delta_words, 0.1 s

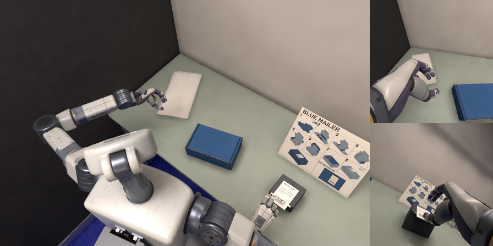R 199 1216 429, 47 57 67, 41 -82 41, 40, tips 15 19 124, 23 74 125, 6 75 125, -10 40 66, -22 39 60. L -243 1079 891, 57 82 -10, -18 0 -98, 35, tips 16 -22 125, 24 -71 125, 6 -72 126, -10 -40 66, -21 -39 60. Base. Camera 1352, -10 81 58, 99 12 0

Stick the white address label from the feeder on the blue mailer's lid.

R right 10 down 1 near 19 tipnear 2 cw 4 tipright 3 open 1t500500500i500500500m500499500r500500500l500500500 L right 0 close 1t500500500l500500500 B500500500
